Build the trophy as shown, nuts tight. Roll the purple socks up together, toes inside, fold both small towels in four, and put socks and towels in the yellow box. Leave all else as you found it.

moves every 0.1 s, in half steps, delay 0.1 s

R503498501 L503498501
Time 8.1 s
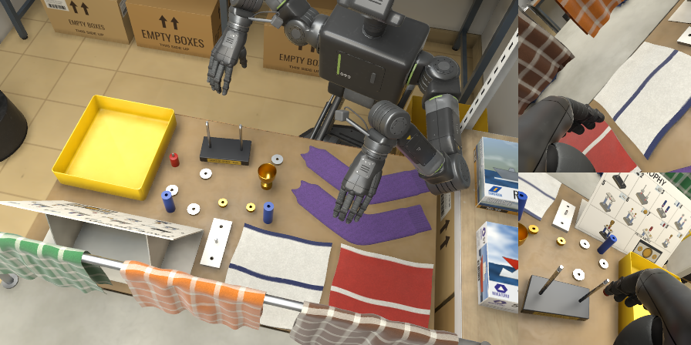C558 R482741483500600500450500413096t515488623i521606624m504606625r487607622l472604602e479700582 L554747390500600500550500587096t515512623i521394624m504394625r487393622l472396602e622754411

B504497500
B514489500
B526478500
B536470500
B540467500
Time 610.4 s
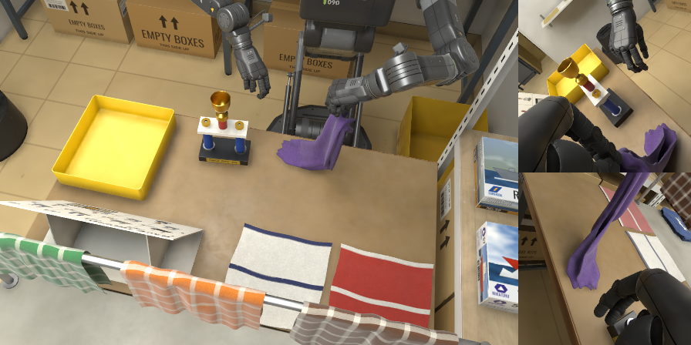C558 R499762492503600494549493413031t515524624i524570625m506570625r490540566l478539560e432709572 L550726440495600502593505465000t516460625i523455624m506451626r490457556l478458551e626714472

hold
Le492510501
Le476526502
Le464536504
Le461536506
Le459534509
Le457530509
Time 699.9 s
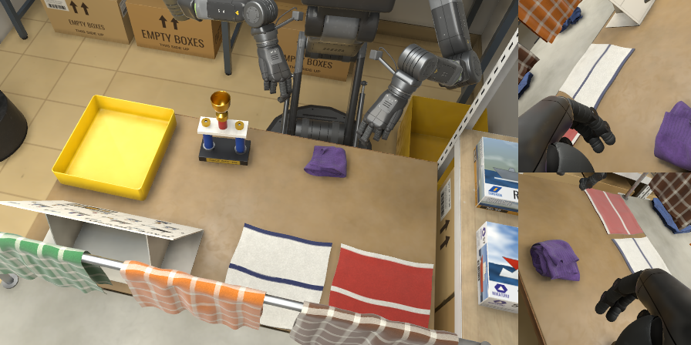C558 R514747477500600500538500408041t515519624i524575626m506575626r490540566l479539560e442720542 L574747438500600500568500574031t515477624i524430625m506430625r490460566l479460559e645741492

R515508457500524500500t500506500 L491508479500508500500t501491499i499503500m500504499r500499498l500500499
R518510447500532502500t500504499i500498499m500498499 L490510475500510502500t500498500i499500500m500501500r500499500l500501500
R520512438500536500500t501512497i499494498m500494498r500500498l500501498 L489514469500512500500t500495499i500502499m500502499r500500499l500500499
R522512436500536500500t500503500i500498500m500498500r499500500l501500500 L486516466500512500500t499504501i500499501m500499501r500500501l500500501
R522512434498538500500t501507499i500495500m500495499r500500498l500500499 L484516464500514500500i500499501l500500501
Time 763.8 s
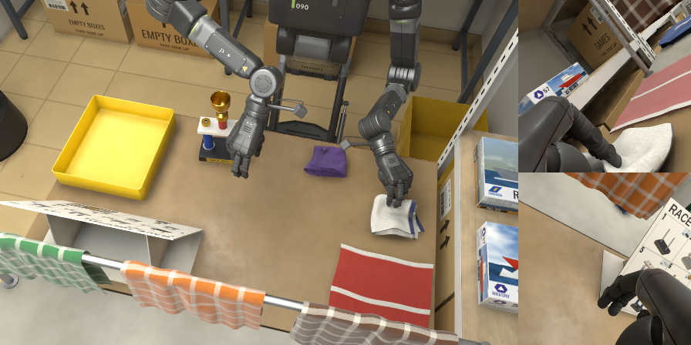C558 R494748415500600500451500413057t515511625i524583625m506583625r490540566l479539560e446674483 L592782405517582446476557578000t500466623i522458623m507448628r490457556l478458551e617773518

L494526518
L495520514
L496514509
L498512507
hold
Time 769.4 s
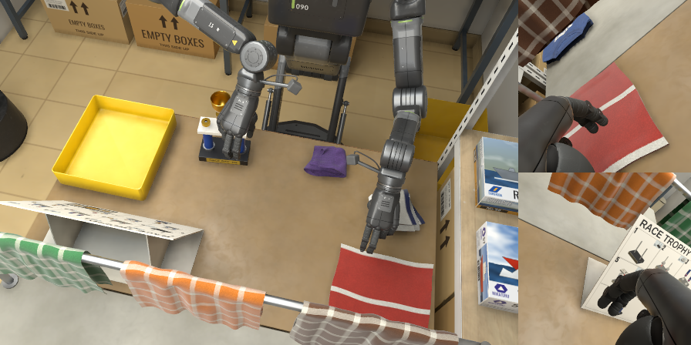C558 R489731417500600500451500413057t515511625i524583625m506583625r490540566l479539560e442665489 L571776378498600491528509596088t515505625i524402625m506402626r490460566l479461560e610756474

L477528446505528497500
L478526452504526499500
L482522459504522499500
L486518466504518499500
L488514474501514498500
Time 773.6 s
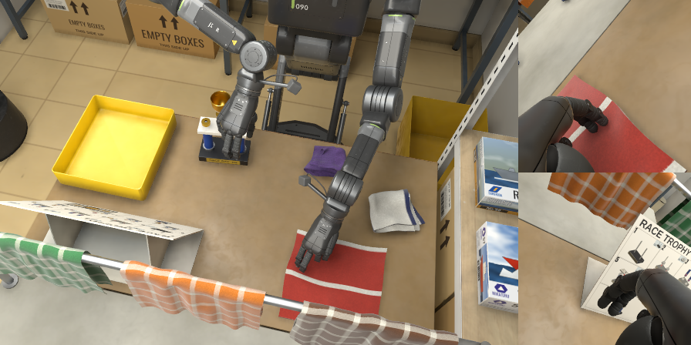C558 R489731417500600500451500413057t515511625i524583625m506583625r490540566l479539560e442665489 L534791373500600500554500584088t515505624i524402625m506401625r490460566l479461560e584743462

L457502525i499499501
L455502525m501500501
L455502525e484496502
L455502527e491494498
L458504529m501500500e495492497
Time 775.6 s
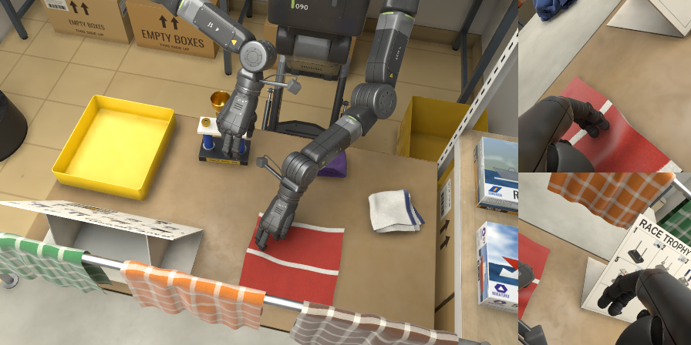C558 R489731417500600500451500413057t515511625i524583625m506583625r490540566l479539560e442665489 L508791386500600500554500584072t515496626i523408626m506409625r491460560l479461555e578740461

L503504503r499499500l500499500
Lt500503499r500499502l500500502e486510512
Li500499499r500500503e478514518
Lr500500503l500501502e474516521
Li501500500l500500502e476514518
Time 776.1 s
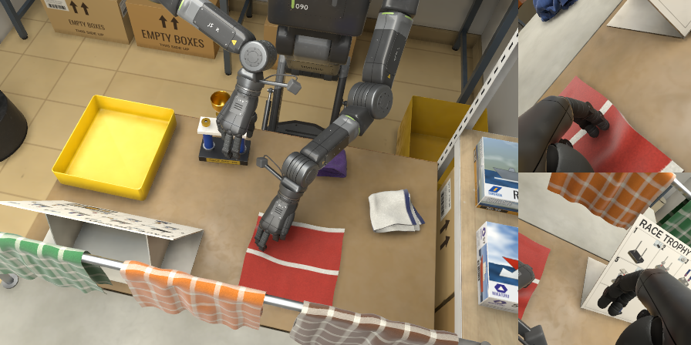C558 R489731417500600500451500413057t515511625i524583625m506583625r490540566l479539560e442665489 L508791386500600500554500584076t515499625i523408626m506408625r490459562l479460556e576741463

Li500501500m500501500r500500502
hold
Ll501500501
Lr500500501
hold
Li500501500
hold
L506502507
L509502510m500501501
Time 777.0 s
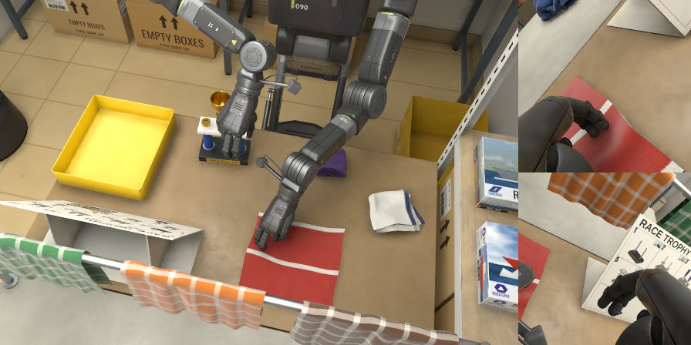C558 R489731417500600500451500413057t515511625i524583625m506583625r490540566l479539560e442665489 L508791386500600500554500584076t515500624i523408625m506409625r490459565l479460558e573743465

L514502515e519512502
L517504520e529514501
L522504523e537514501
L523504527e542516502
L528504530e541520507
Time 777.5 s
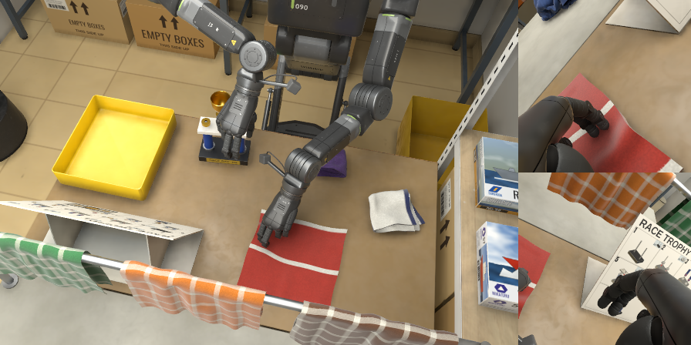C558 R489731417500600500451500413057t515511625i524583625m506583625r490540566l479539560e442665489 L510791389500600499554500584076t515500624i523408625m506408625r490459565l479460558e579746466

L529504534
L529504536
L529504536
L529504536
L529504534
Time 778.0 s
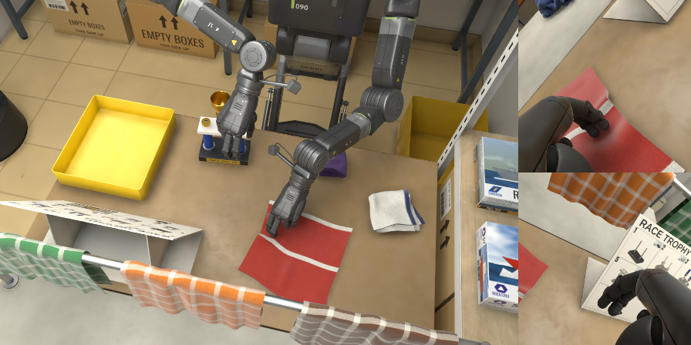C558 R489731417500600500451500413057t515511625i524583625m506583625r490540566l479539560e442665489 L516791397500600499554501584076t515500624i523408625m506408625r490459565l479460558e588752469

L526504531
L523504527
L518504522
L515504519
L512504514
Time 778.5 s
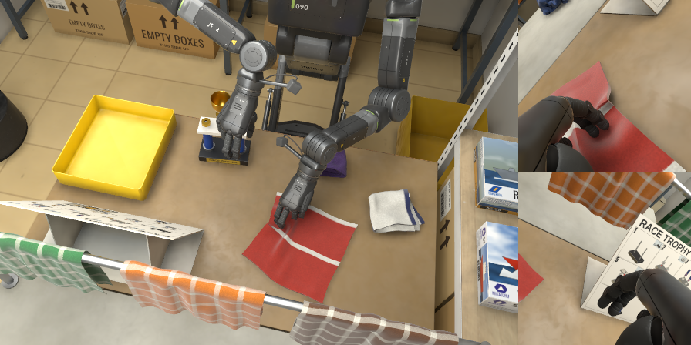C558 R489731417500600500451500413057t515511625i524583625m506583625r490540566l479539560e442665489 L522791403500600499554501584076t515500624i523408625m506408625r490459565l479460558e595756473

L511504510
hold
L505500505
L505490505
L511476503500502500500e514492490
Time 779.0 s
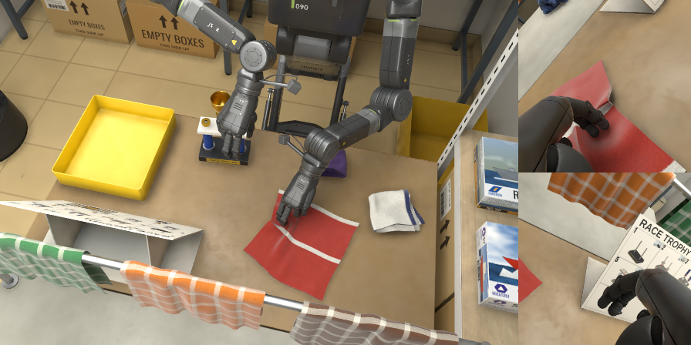C558 R489731417500600500451500413057t515511625i524583625m506583625r490540566l479539560e442665489 L523791405500600500554500584076t515500624i523408625m506408625r490459565l479460558e596757474

L525464502498508500500e535486483
L541458500499512502500t500502500i500496500m500496500r500500501l500501501e550484484
L556458501499516502500t500505500i500493500m500492500
L564462499500520502500l500500501
L569476498500522500500
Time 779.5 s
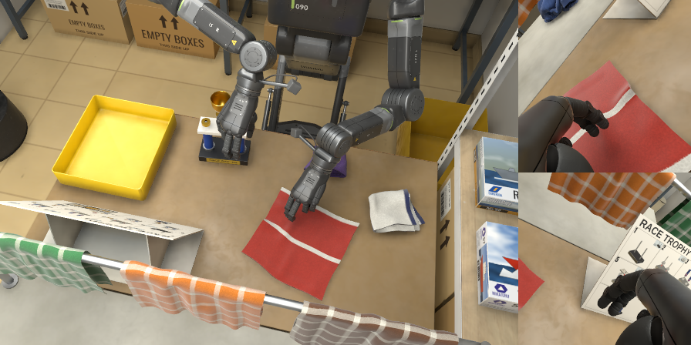C558 R489731417500600500451500413057t515511625i524583625m506583625r490540566l479539560e442665489 L530783405499600499560502580082t514502624i523405625m506405626r490459565l479461559e605754471

L573488495500524500500
L573498495500524500500
L575502494500524500500
L574504492500524502500
L572504493500524502500
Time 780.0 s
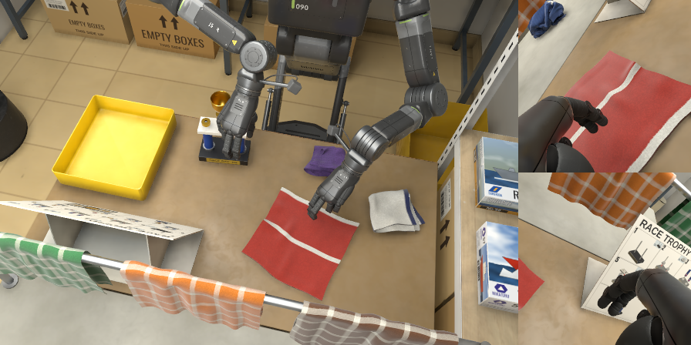C558 R489731417500600500451500413057t515511625i524583625m506583625r490540566l479539560e442665489 L548781403499600498575502566088t514505624i523402625m506402626r490459566l479461559e621751472

L566502494500522500500
L555502497500518500500
L540500496500514500500
L526500498500508500500
L513498501500504500500
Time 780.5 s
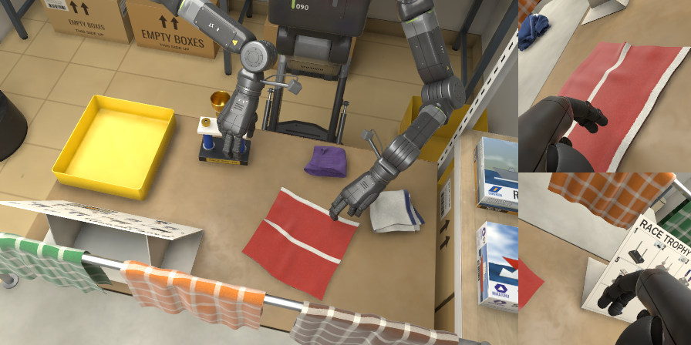C558 R489731417500600500451500413057t515511625i524583625m506583625r490540566l479539560e442665489 L563782401498600499585503552088t514505624i523402625m506402626r490459566l479461559e631747474

hold
hold
hold
Le486510503
Le467528510
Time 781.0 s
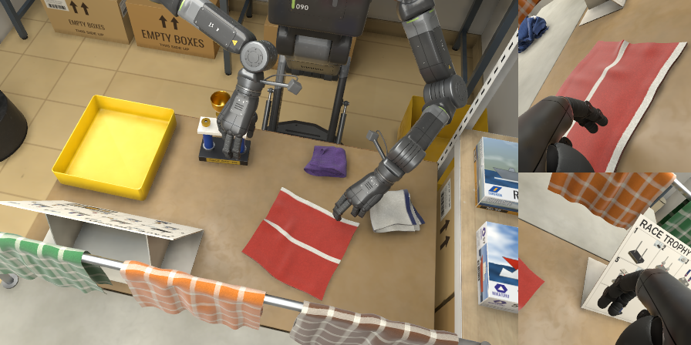C558 R489731417500600500451500413057t515511625i524583625m506583625r490540566l479539560e442665489 L565782401498600499586503551088t514505624i523402625m506402626r490459566l479461559e632747474

Le452540516
Le444542516
Le440538515
L498498500e435536514
Le433530512
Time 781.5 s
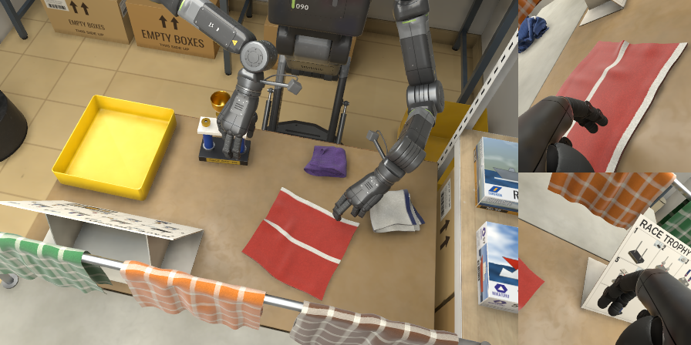C558 R489731417500600500451500413057t515511625i524583625m506583625r490540566l479539560e442665489 L565782401497600499586503551088t514505624i523402625m506402626r490459566l479461559e621755478

L499498502e449520508
Le474508504
hold
hold
R506508501500502500500m500501500 L500500500500502498500t501496500i500505500m500503500
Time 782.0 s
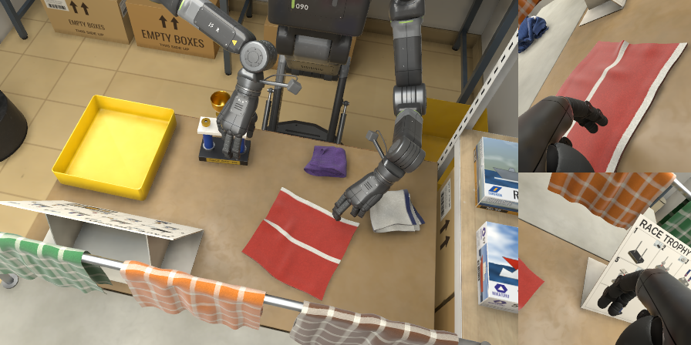C558 R489731417500600500451500413057t515511625i524583625m506583625r490540566l479539560e442665489 L564782401498600499586503551088t514505624i523402625m506402626r490459566l479461559e612760480

R514520499500504500500 L499500496500504498500t501491500i500510500m500509500
R526534496500506500500 L497500495500506500500t500489500i500512500m500511500
R534542494500508500500 L497498495500506500500t500490500i500505500m500511500
R541552492500508500500 L496500493500508500500t500496500i500505500m500505500
R543558492498510500500 L496500491500510500500t500496500m500504500
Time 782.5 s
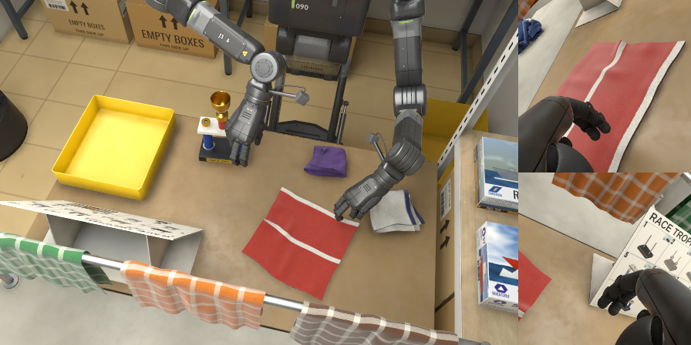C558 R495738416500600500447500415058t515510625i524583625m506584625r490540566l479539560e446668485 L564782400499600499588502547064t515492625i523413625m506414626r490459566l479461559e611759478

R546562493498510500500e551532463 L496502491500510500500t500494500i500505500m500503499
R545562491500510500500e555534464 L493502489500510500500t500499500i500501500m500501500
R546564493500510500500e554540466 L493502489500512500500t500496500i500503500m500503500
R544566494500510498500e552546469 L493502489500512500500t500501500i500499500m500499500
R541566492498510500500e551548473 L495502489498512500500t500501500
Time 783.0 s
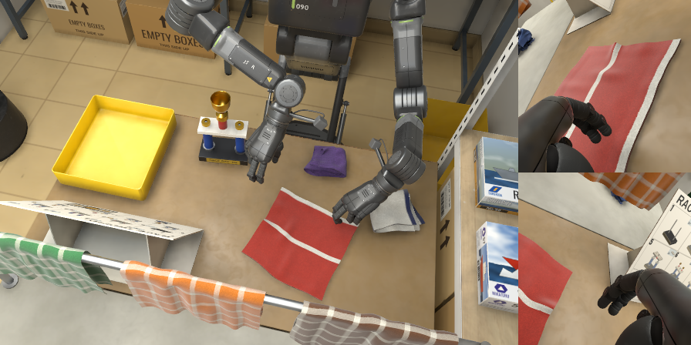C558 R506754413500600500440500420058t515510625i524583625m506584625r490540566l479539560e458677476 L563783397498600499592502539055t515488625i523418625m506418625r490459566l479461559e610756474

R537568493498510500500e554546475 L494504491500510500500m500499500
R534570494498510500500 L494500491500510500500
R530568495498510500500 L494500493500508500500
R526564496498510500500 L494500493498508500500
R524558496498508500500 L494500493500508500500
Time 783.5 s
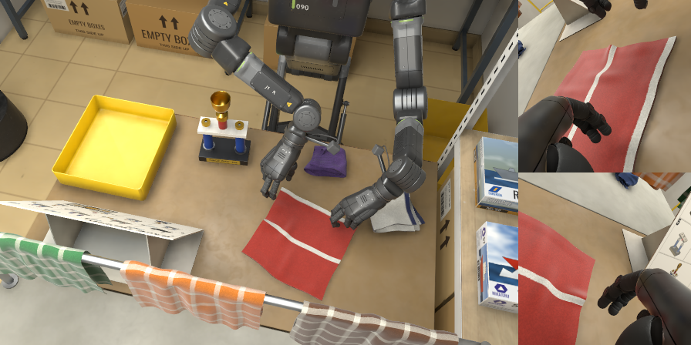C558 R515772411499600500433499426058t515510625i524583625m506584625r490540566l479539560e471689470 L562784394498600500595502531057t515489625i523416625m506417625r490459566l479461559e608753471

R520550497498506500500e526558498 L495500495500506500500
R518542498498506500500e519564502 L497500497500506500500
R514534499e515556503 L497500497
R508526500498504500500e513540503 L497500497500504500500
R504522501e509532504 L496508499
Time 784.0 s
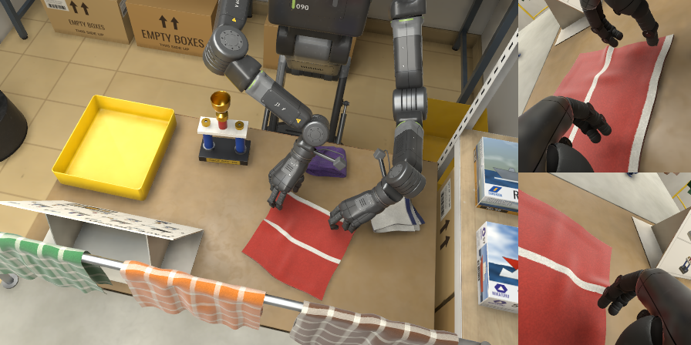C558 R520784410499600499429498429058t515510625i524583625m506584625r490540566l479539560e478703469 L561785392498600500597502526057t515489625i523416625m506417625r490459566l479461559e607751468

R500522502e505530505 L498516500
R499522502e505528503 L499520502
R499520502e503526503 L499518502
R499516502e499526506 L499514502
R499510502e499524506 L500510502
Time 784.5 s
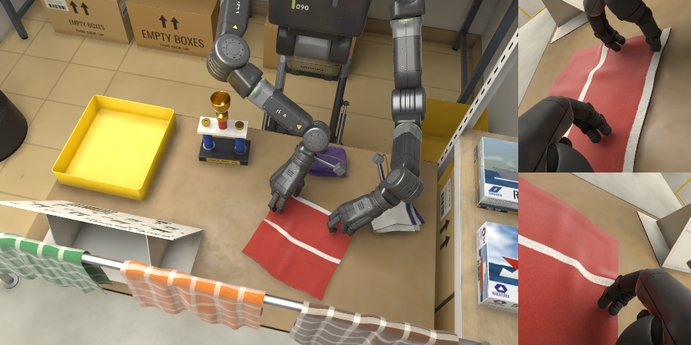C558 R520790410498600499429498430058t515510625i524583625m506584625r490540566l479539560e479710470 L561790392498600500597502525057t515489625i523416625m506417625r490459566l479461559e606751468

R499508502e501518504 L499508502
R499506502e499518504 L499508504
R499504502
hold
Lm500499500
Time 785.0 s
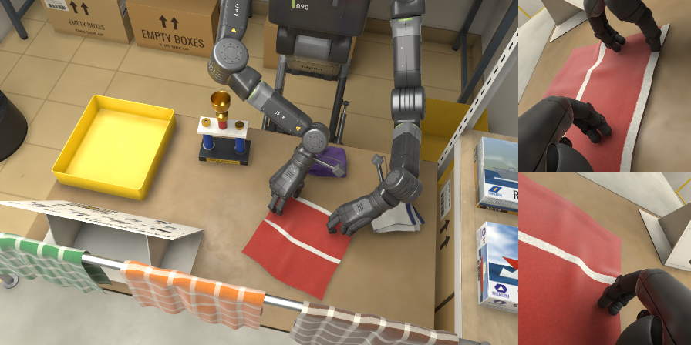C558 R520791410499600498429498430058t515510625i524583625m506584625r490540566l479539560e479715472 L561791392498600499597502525058t515490624i523416625m506417625r490459566l479461559e606751468

hold
Lt500501500i501500500
Re503494497
Rt500499499e509478494 Lm501499500
R500502502i500501500e516464490
Rm500500501e518458491
Re520462491
